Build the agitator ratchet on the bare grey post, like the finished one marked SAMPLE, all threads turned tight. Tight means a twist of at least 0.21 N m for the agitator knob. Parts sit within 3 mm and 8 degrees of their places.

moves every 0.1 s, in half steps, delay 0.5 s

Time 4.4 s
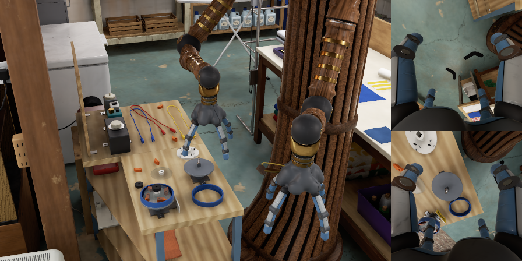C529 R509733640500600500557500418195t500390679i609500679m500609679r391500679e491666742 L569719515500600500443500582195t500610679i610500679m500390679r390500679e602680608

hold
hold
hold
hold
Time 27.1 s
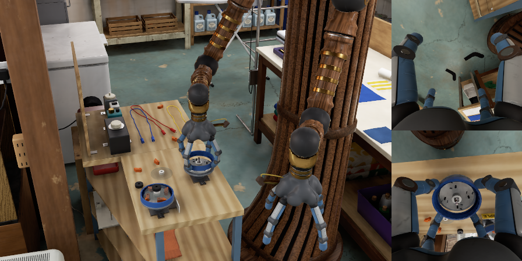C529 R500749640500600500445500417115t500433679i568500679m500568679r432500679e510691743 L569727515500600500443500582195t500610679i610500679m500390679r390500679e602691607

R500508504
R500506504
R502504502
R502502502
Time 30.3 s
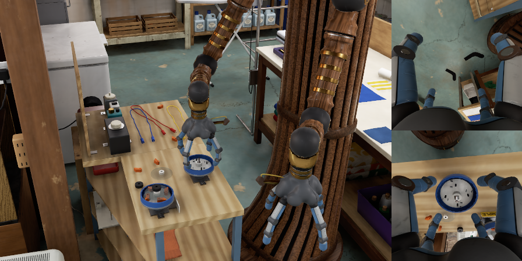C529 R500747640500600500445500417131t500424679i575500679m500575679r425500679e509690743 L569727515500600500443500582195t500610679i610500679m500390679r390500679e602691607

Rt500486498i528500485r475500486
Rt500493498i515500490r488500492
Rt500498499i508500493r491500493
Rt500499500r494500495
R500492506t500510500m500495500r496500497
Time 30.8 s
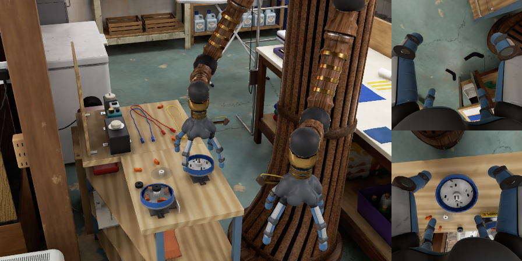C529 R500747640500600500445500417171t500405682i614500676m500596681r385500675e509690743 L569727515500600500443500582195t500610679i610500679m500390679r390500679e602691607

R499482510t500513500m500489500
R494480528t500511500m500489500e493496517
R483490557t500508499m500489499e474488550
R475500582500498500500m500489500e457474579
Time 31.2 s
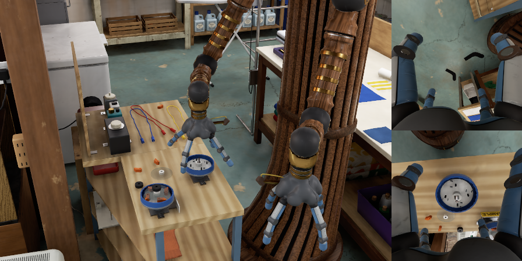C529 R500747640500600500445500417195t500390679i644500660m500609679r358500661e509690743 L569727515500600500443500582195t500610679i610500679m500390679r390500679e602691607

R472504598t500505500m500489500e438454595
R469506604t500505500m500488500e442448600
R469508604502498498500t500507500m500489500e470462596
R471508602t500508500m500489500e494472592
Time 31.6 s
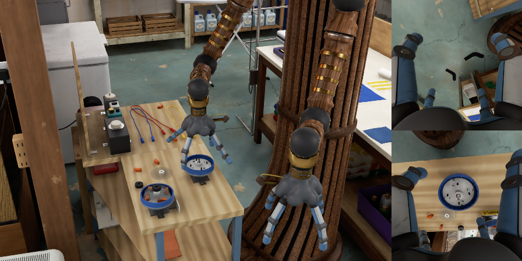C529 R499744643500600500445500417178t500402679i640500662m500600679r354500657e509690746 L569727515500600500443500582195t500610679i610500679m500390679r390500679e602691607

R472508600502498498500t500508500m500488500
R472508600t500508500m500488500
R471508602502498498500t500508500m500488500
R471506602t500508500m500488500
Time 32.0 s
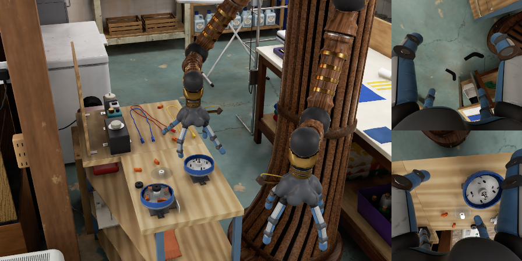C529 R493745662499600499446499416158t500409679i640500663m500586679r354500658e499682767 L569727515500600500443500582195t500610679i610500679m500390679r390500679e602691607

R472506600500498498500t500508500m500488500
R472508600t500508500m500488500
R472508600502498498500t500511500m500488500
R472508598502498500500t500512500m500488500
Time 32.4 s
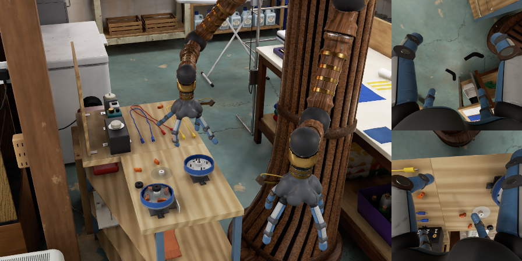C529 R486747684499600500447499415134t500419679i640500663m500572679r354500658e499675788 L569727515500600500443500582195t500610679i610500679m500390679r390500679e602691607

R472508598t500512500m500487500
R474506600500498500500t500512500m500487500
R474506600t500512500m500487500
R472506598t500512500m500487500
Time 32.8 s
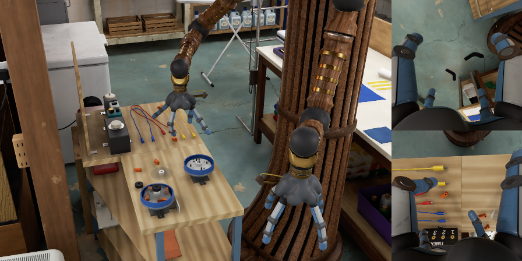C529 R480749707500600499448499414110t500429679i640500663m500558679r354500658e504666808 L569727515500600500443500582195t500610679i610500679m500390679r390500679e602691607

R472508598502498500500t500512500m500494500e492424548
R474508598t500512500m500494499e464394545
R472506598500498500500t500512500e481412539
R472504598t500506500m500498499
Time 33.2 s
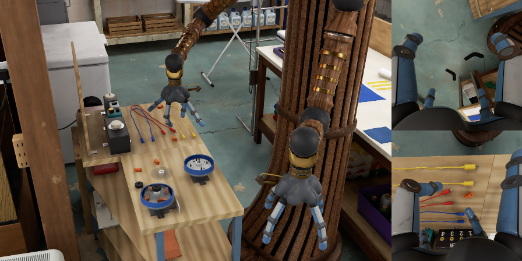C529 R473750729500600500450500413080t500444679i640500663m500543679r354500658e510655824 L569727515500600500443500582195t500610679i610500679m500390679r390500679e601691607

R474504600t500504498i504500496m500490497r501500501
R474506600500498500500t500502500i506500495m500499500r500500499
R474506598t500503499m500498499r501500500
R474506594500498500500t500510497i503500498m500490495r502500502
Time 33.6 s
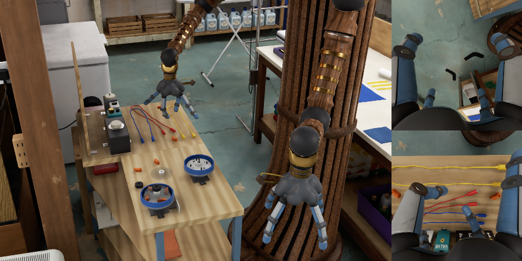C529 R467753751500600500451500413054t500459679i640500663m500533679r354500658e510639835 L569727515500600500443500582195t500610679i610500679m500390679r390500679e601691607

R474506594t500502500i503500497m500502501r497500497
R477508582t500502499i500500499m500496499r496500497
R483512565t500507497i496500503m500489495r501500500
R490514543t500499502i502500499m500505502r496500496
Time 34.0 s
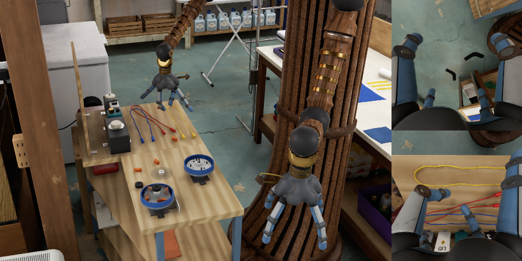C529 R460754773500600500452500412040t500467678i640500663m500526677r355500658e515628843 L568727515500600500443500582195t500610679i610500679m500390679r390500679e601691607

R496516520r497500497e492504495
R500512504502498502500
R502504500
hold
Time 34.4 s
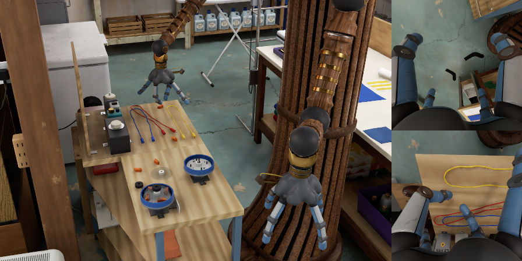C529 R455756792501600500453500412032t500472677i644500659m500524676r358500661e519623846 L568727515500600500443500582195t500610679i610500679m500390679r390500679e601691607

hold
hold
hold
R504498496
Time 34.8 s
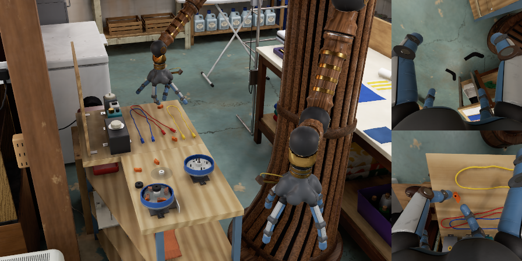C529 R452760800500600500454500411037t500471679i646500658m500528678r355500658e519624846 L568727515500600500443500582195t500610679i610500679m500390679r390500679e601691607

hold
R504498496
hold
hold
hold
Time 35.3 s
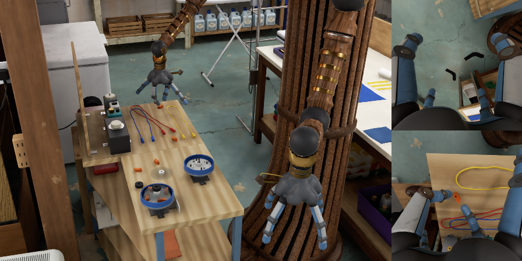C529 R452760800500600500454500411039t500471679i646500658m500529679r355500658e519624846 L568727515500600500443500582195t500610679i610500679m500390679r390500679e601691607

R502504500
R500512498
R500520498
R500524498500502500500
R500518498
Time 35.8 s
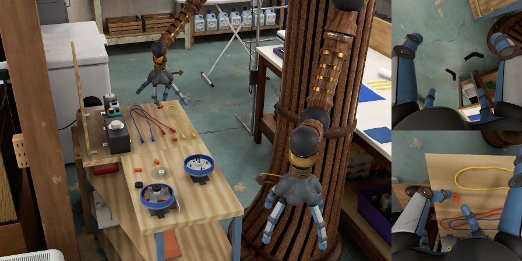C529 R453760799500600500454500411039t500471679i646500658m500529679r355500658e519624846 L568727515500600500443500582195t500610679i610500679m500390679r390500679e601691607

R502510500
R502504500
hold
hold
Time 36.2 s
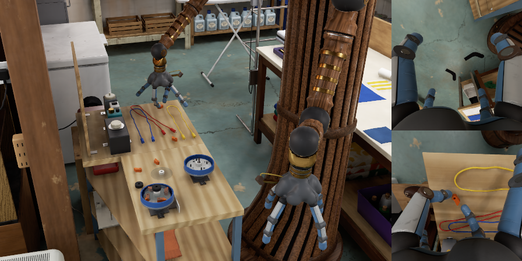C529 R452764799500600500454500411039t500471679i646500658m500529679r355500658e518626845 L568727515500600500443500582195t500610679i610500679m500390679r390500679e601691607

Rt500504499m500498500
Rt500506499m500496500
Rt500506500m500495500
Rt500504500m500495500
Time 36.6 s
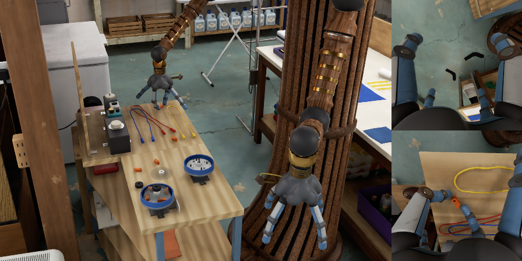C529 R452767799500600500453500412039t500471679i646500658m500529679r355500658e518629844 L568727515500600500443500582195t500610679i610500679m500390679r390500679e601691607

Rt500504500m500495500
Rt500505500m500495500
Rm500495500
Rt500501500m500498499
Rt500503497i496500503m500493496r503500503
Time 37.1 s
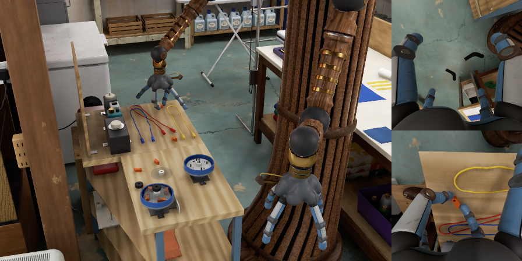C529 R452767799500600500453500412030t500476679i646500658m500526679r355500658e518629844 L568727515500600500443500582195t500610679i610500679m500390679r390500679e601691607

Rt500504497i493500506r508500506
Rt500506497i492500506m500492496
Ri492500506m500493497r508500506
Ri492500506r508500506
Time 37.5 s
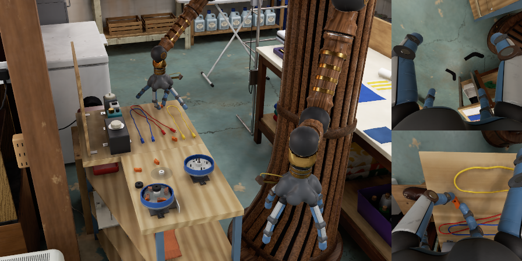C529 R452767799500600500453500412023t500480680i646500658m500522680r355500658e518629844 L568727515500600500443500582195t500610679i610500679m500390679r390500679e601691607

Ri492500505m500492497r508500505
Ri492500505r508500505
R504496498i492500505r508500505
R504484498i493500504r506500504
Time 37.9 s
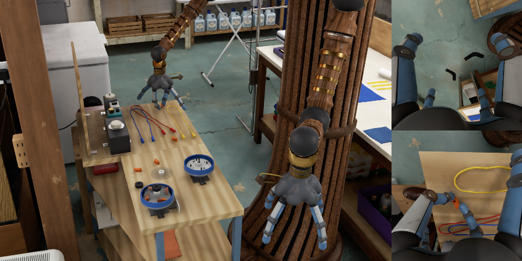C529 R452767799500600500453500412022t500480678i639500663m500521678r362500664e518629844 L568727515500600500443500582195t500610679i610500679m500390679r390500679e601691607

R504472494500498500500i493500504r506500504
R508462471500496500500
R517460441500492500500
R523470418500488500500
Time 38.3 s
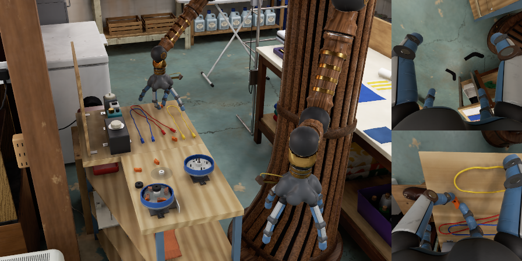C529 R452767799500600500453500412022t500480679i629500670m500521679r371500670e518629844 L568727515500600500443500582195t500610679i610500679m500390679r390500679e601691607

R526482402500486500500
R529490398500486500500e460514475
R529490398500484500500
R529488398500484498500
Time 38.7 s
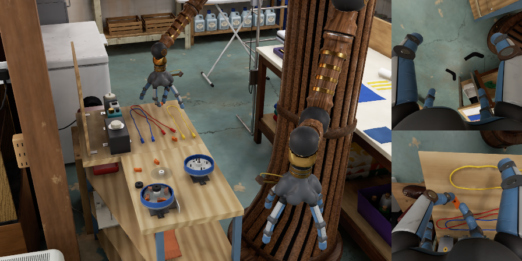C529 R453760794500600500455500411022t500480679i622500674m500521679r378500674e518626845 L568727515500600500443500582195t500610679i610500679m500390679r390500679e601691607

R529488398500486498500
R529490398498486500500
R529490398498484500500
R529488398500484500500
